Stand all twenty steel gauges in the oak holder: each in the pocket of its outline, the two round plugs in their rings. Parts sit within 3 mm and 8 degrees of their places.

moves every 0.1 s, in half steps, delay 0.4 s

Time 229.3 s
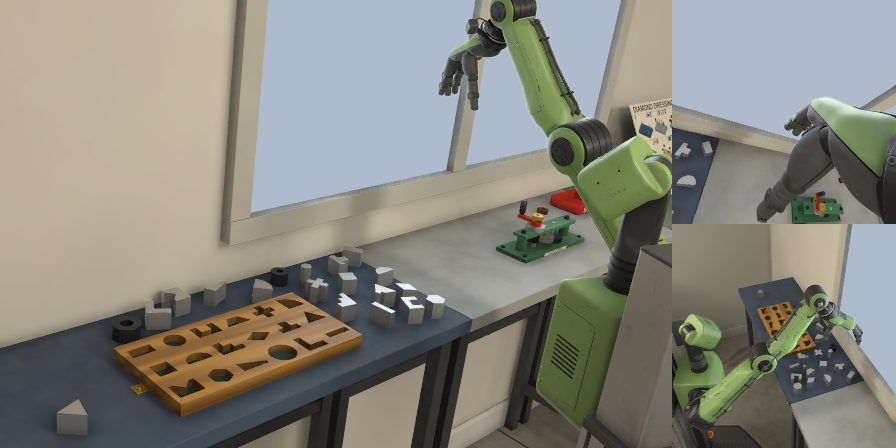C522 R573594675500600500459500591096t515488623i521606624m504606625r487607622e622598619

hold
E492500
E472501
E442502
E409503
E380503
E358504
E345504
E343504
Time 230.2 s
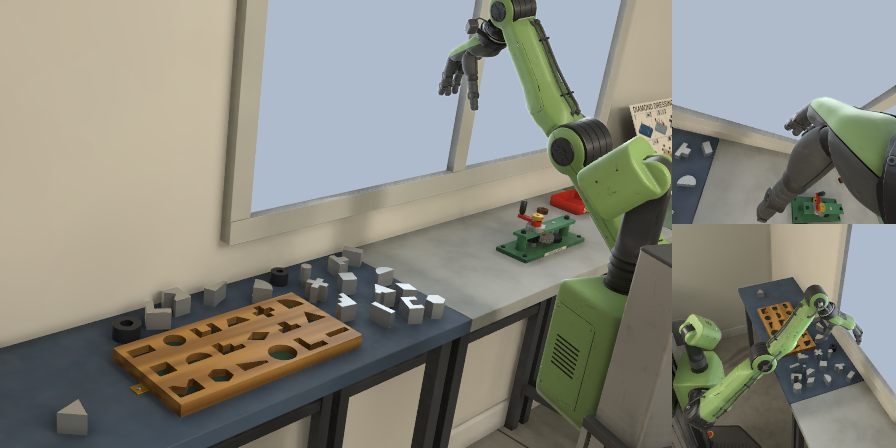C522 R573594675500600500459500591096t515488623i521606624m504606625r487607622e622598619

E352504
E371504
E397503
E431502
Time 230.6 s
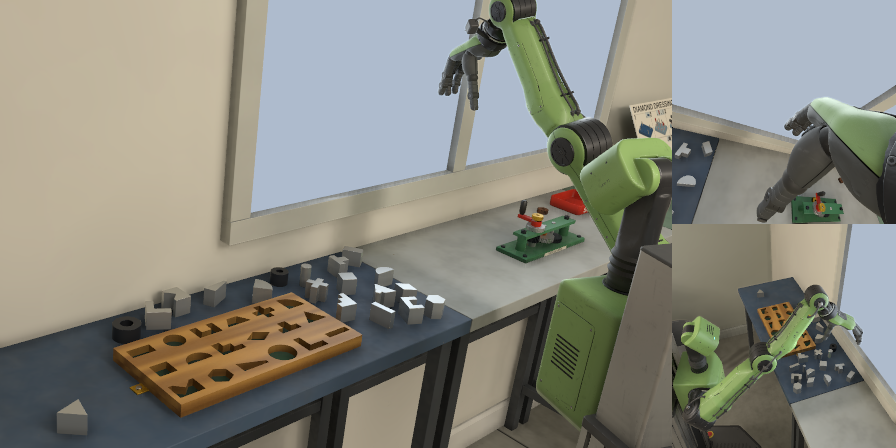C522 R573594675500600500459500591096t515488623i521606624m504606625r487607622e622598619

hold
hold
hold
hold
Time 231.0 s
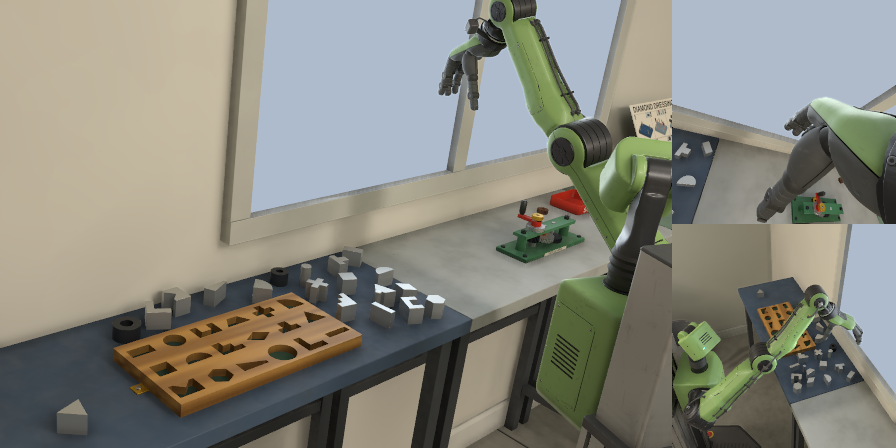C522 R573594674500600500459500591096t515488623i521606624m504606625r487607622e622598619

R500500500
hold
hold
hold
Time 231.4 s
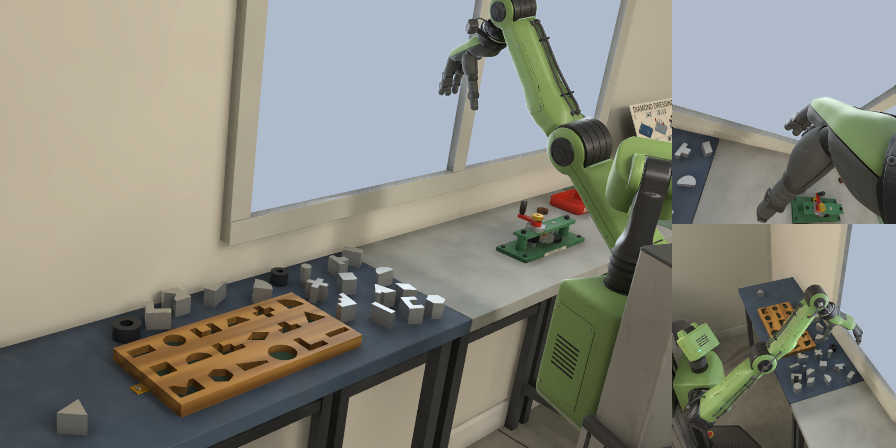C522 R573594674500600500459500591096t515488623i521606624m504606625r487607622e622598619

Ri501500500r500492501
Ri502500500m501500500r500462496
Rm502500500r502437471
Rm502500500r502446450
Ri501500500r503472453
Rr501495472
Rr500500491
Rr500501496
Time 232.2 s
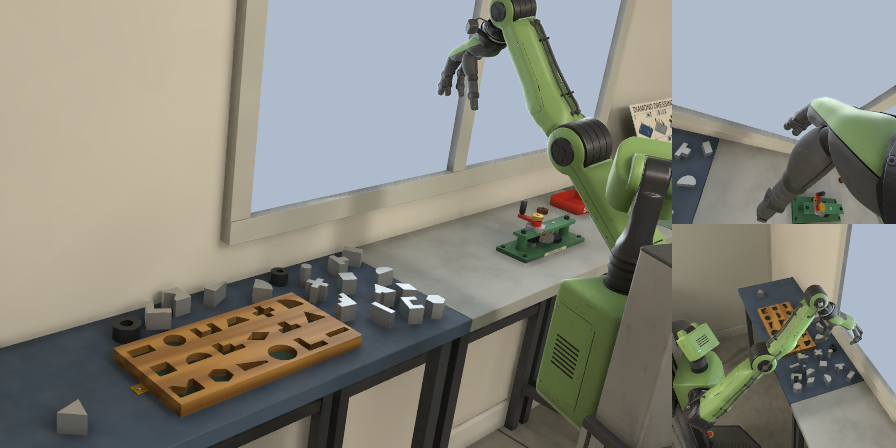C522 R573594675500600500459500591096t515488623i523605624m505606625r488554607e622598619

R500496500r500500498
R500482500e500482500
R500464500e500466500
R498452501e501452498
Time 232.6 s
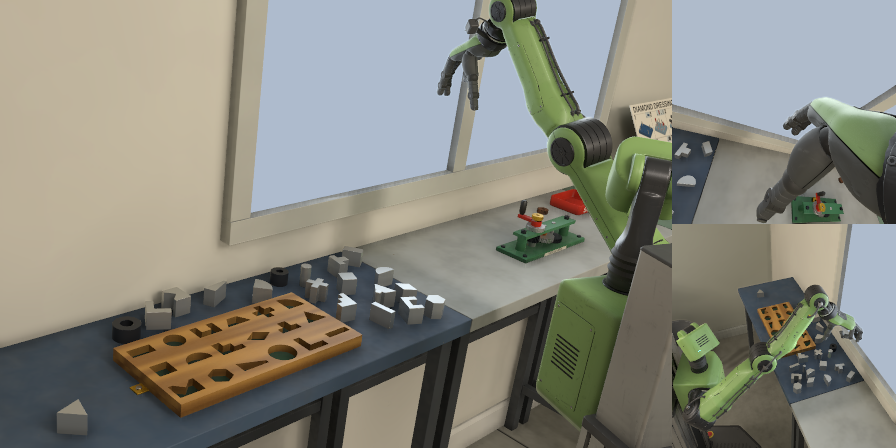C522 R573594675500600500459500591096t515488623i524605624m506606625r490540568e622598619

R498448501e503448495
R500452500e501452498
R500464500e497464505
R498480501e497482505
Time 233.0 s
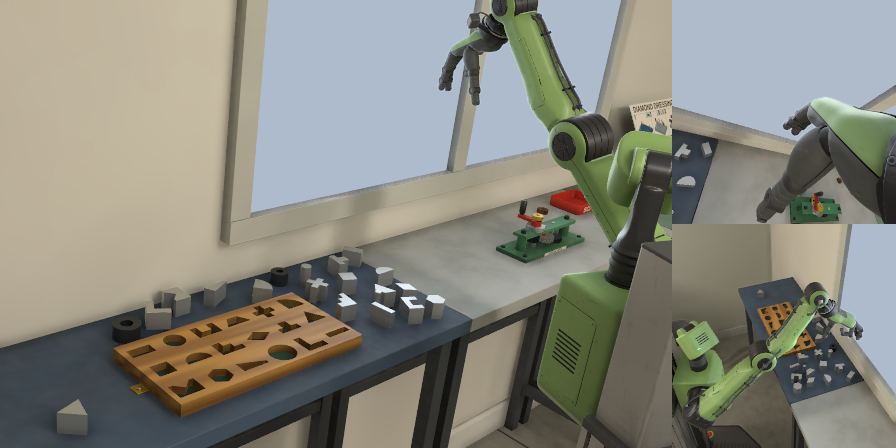C522 R573589675500600500459500591096t515488623i524605624m506606625r490540566e622592618

hold
R500500500
hold
hold
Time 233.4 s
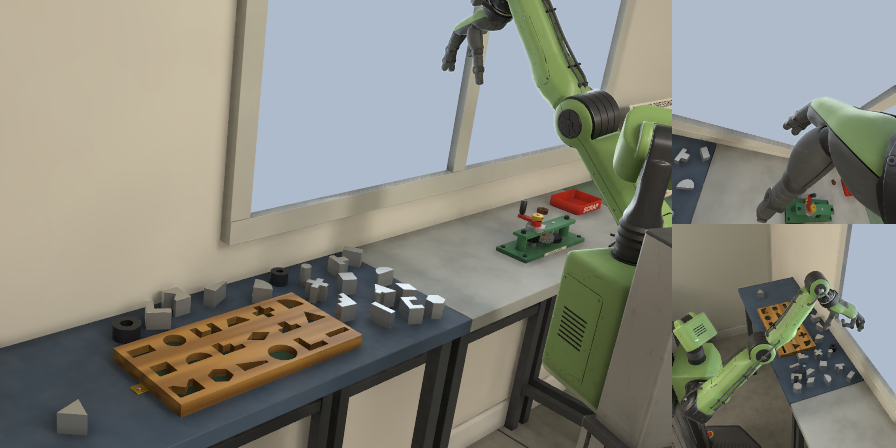C522 R574581674500600500459500591096t515488623i524605624m506606625r490540566e622584618

R503500512501500504500t500502501i500497501m500498500
R509504524504498507500t500510501i500487501m500490500
R518512540505498509500t500511501i500486501m500488500
R526520553506500513500t500513501i500488500m500488500
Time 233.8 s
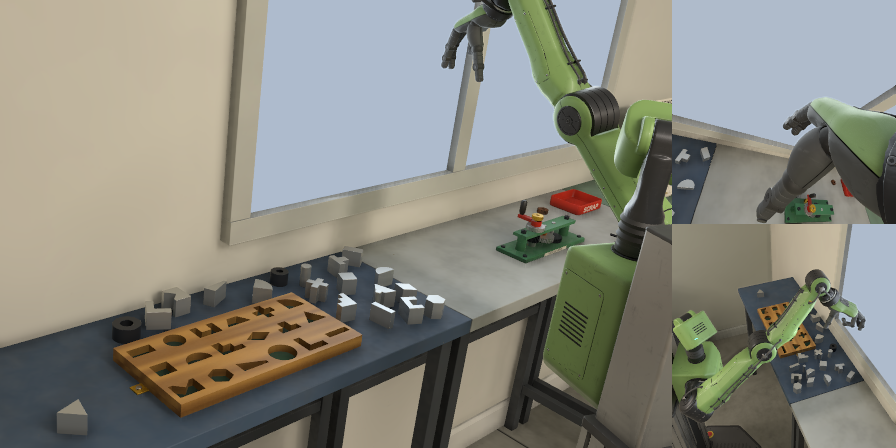C522 R573580675500600500459500591096t515488623i524605624m506606625r490540566e622584619

R534526557511500516500t500512500i500490500m500488500
R539532555513500515500t500512500i500489500m500488500
R540540551515502516500t500512500i500489500m500488500
R543544548519504515500t500512500i500490500m500488500
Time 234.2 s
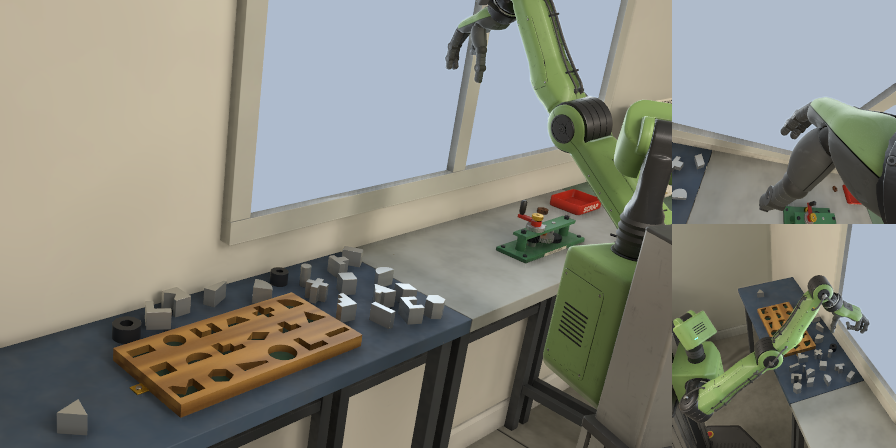C522 R576582682493600503458494591078t515499624i524591626m506595625r490540566e622593628

R549550544522506517500t500510499i500496499m500495499r500500499
R551556539524508516500t500499500i500497500m500498500r500501500
R556564533525510515500t500501500i500498500m500498500
R559570528527510515500t501516497i499490499m500490498r500500498
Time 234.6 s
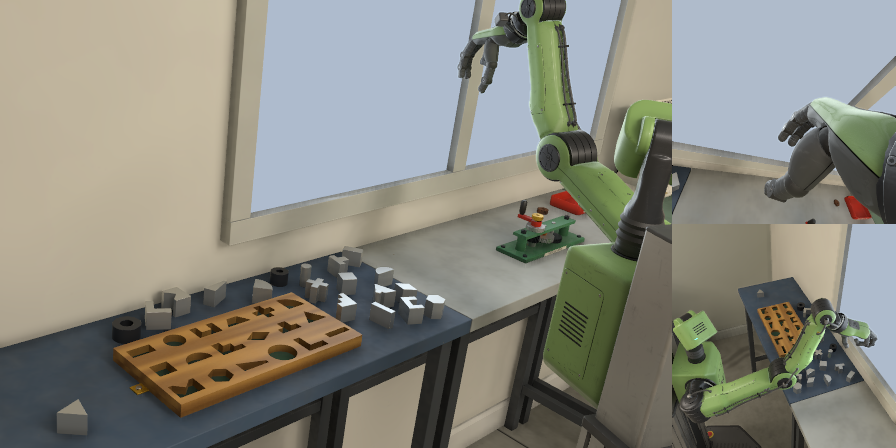C522 R585590694481597515461478590050t515514625i524578626m506580625r490540566e624614641

R561576523529512514500t500503500i500499500m500498500r500499500
R561580517531514514500i500502500
R564584510531514514500r500500501
R566588503531516512500
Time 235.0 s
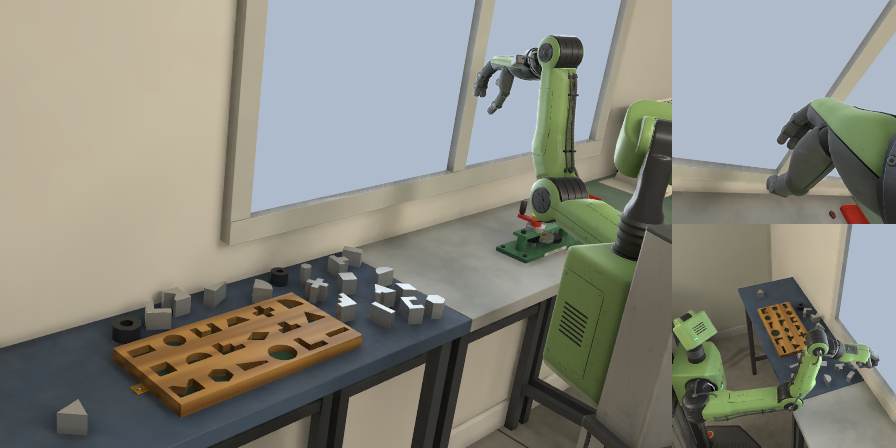C522 R596603702472589535471458586038t515520624i523573625m506574625r490541566e628640648

R566588497531514512500
R566588491530514510500t500499500
R567588486528512508500
R570588483528510508500
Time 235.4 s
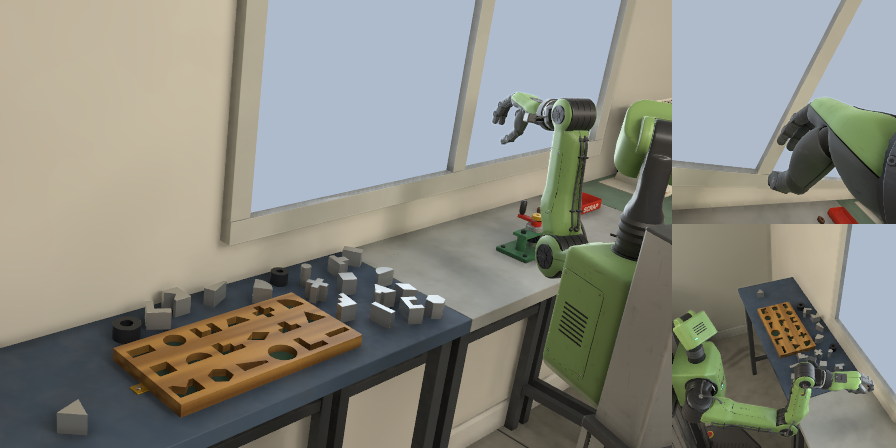C522 R607619705468578555483439577040t515520624i523574625m506575625r490540566e636663647

R571584481525506507500
R573578478522500504500
R571570479518494499500
R565558481513488496500
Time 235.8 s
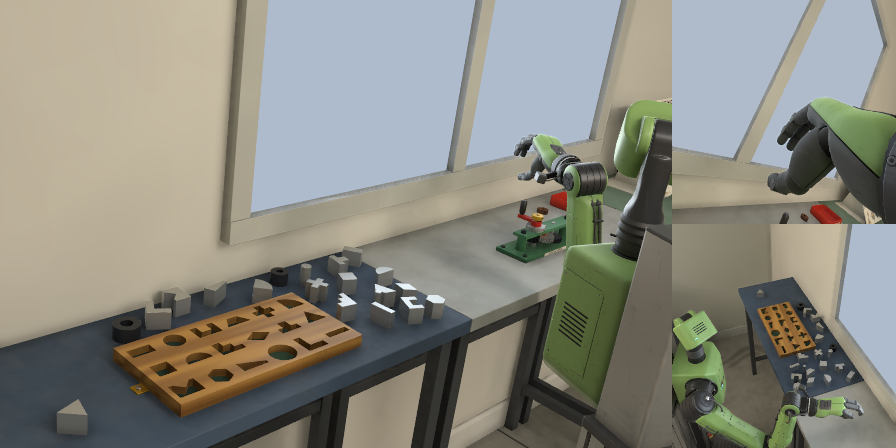C522 R624639703470559575496421561041t515519624i523575625m506575625r490540566e661698633

R556546485508482491500
R545534491501478489500
R538526495496478487500
R533518499492476486500
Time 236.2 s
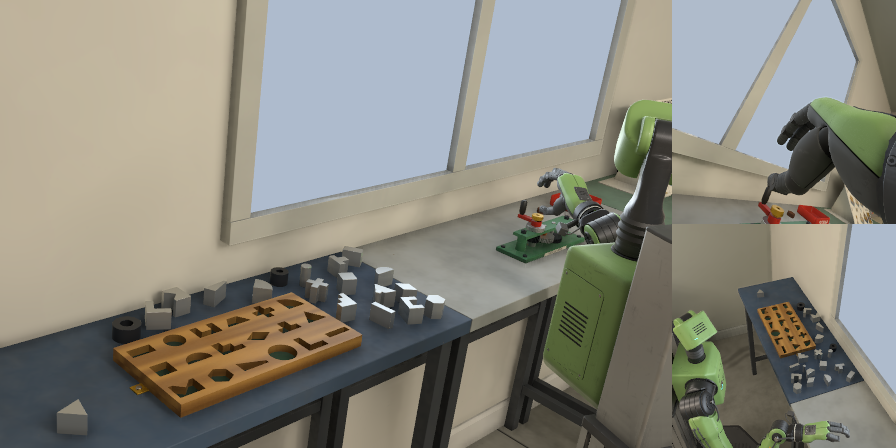C522 R638653699467548581494413549041t515519624i523575625m506575625r490540566e700703617

R526512503487476483500
R522508504484474482500e568328503
R516506506484474480500
R512506507481476479500
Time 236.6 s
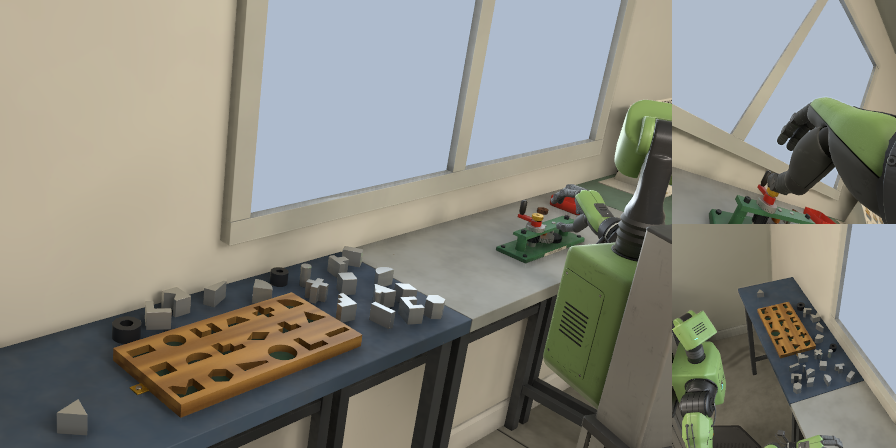C522 R647659698458553574478415548041t515519624i523575625m506575625r490540566e731677612

R508502506479478479500
R505504503477478478500
R503506503477480478500
R503508503477482478500
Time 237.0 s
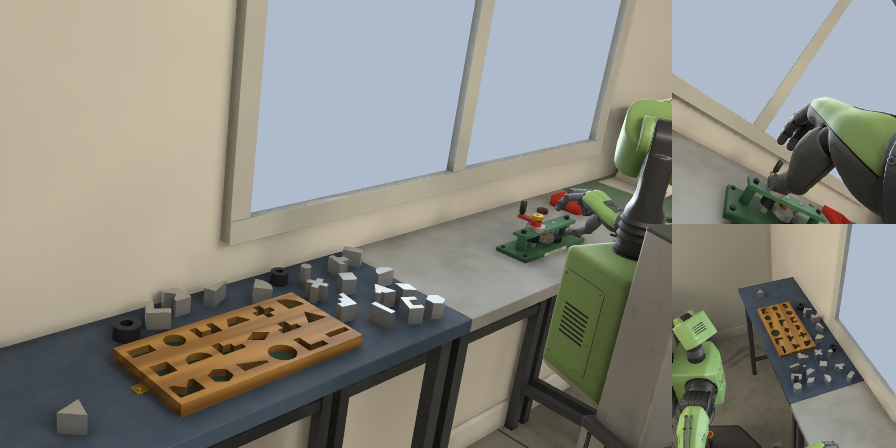C522 R650662698454567558458426552041t515519624i523575625m506575625r490540566e741643613

R504512501477482478500
R504512499476482476500
R503514495476484476500
R501516496476486476500
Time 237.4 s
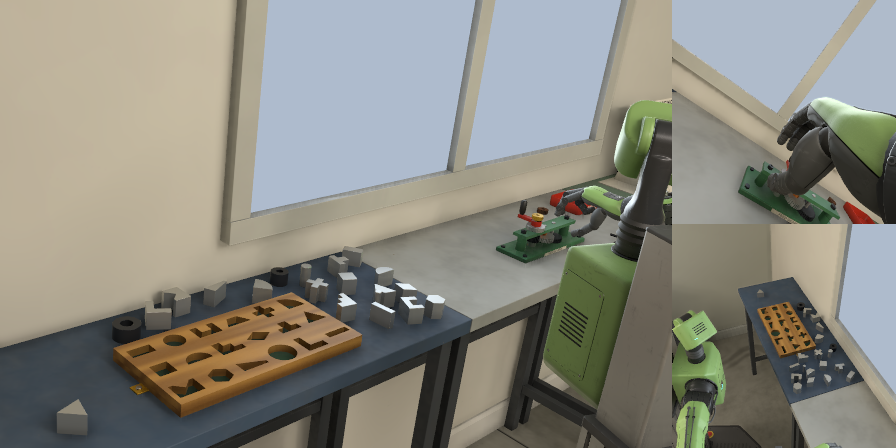C522 R651664698459582539439443555041t515519624i523575625m506575625r490540566e735617617

R501518496476486474500
R501518498476486474500
R499516498478488475500
R495514497481490477500
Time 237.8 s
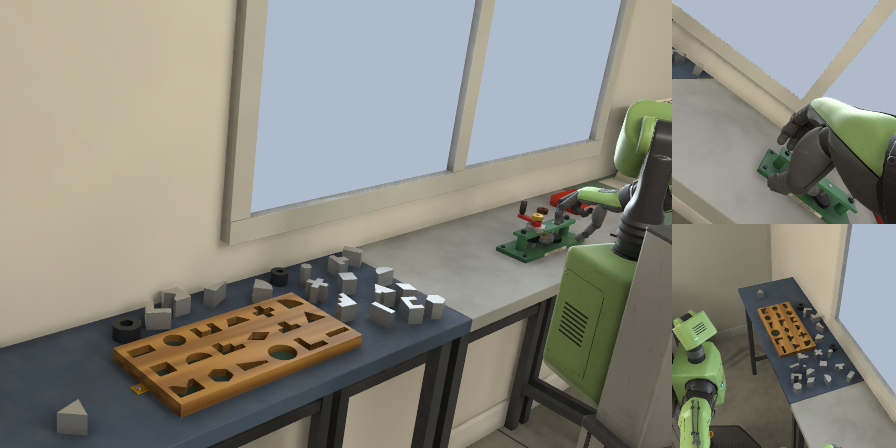C522 R653667697471594519424465555041t515519624i523575625m506575625r490540566e724601622

R495510497484492482500
R496506499490494486500
R498502501494496493500
R500500500
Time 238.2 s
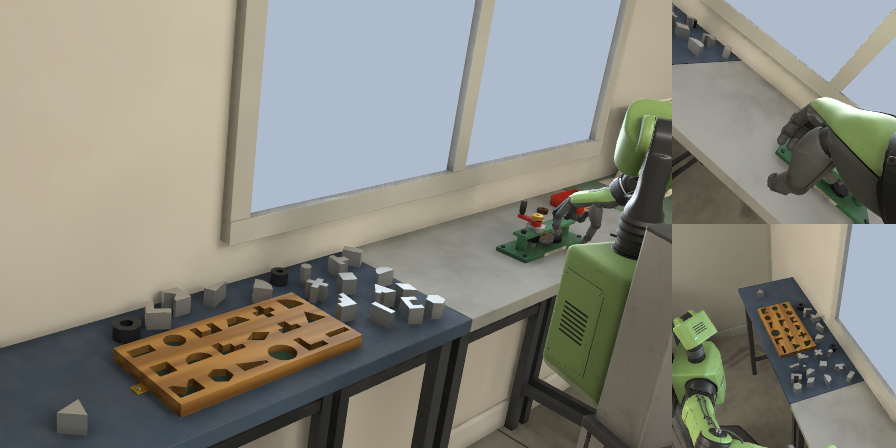C522 R653671695488599501415489551041t515519624i523575625m506575625r490540566e710592628

hold
hold
R498500501
B500500506
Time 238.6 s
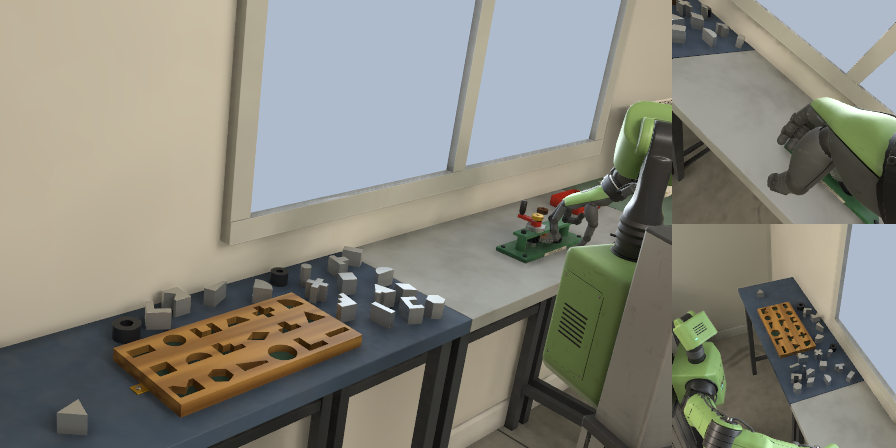C522 R653672695494600495413497549041t515519624i523575625m506575625r490540566e704591630

B500500515
B500500527
R498500499 B500500538
B500500548
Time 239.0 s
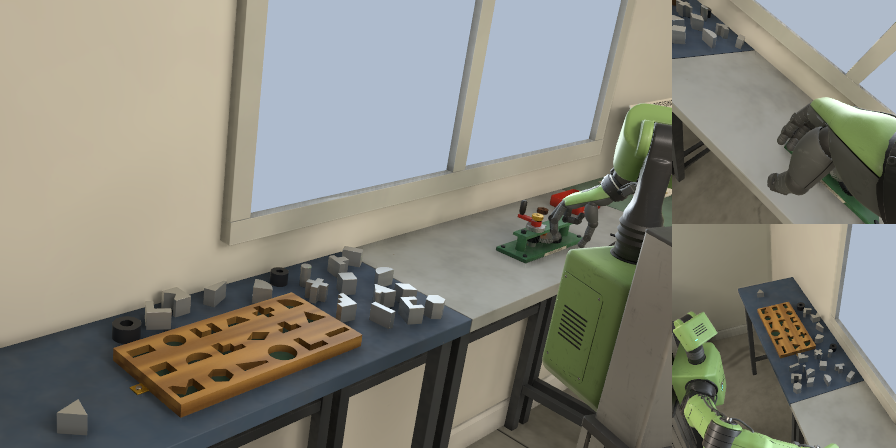C522 R652672695494600495413497549041t515519624i523575625m506575625r490540566e704591630

B500500557
B500500564
B500500570
R498500498 B500500575
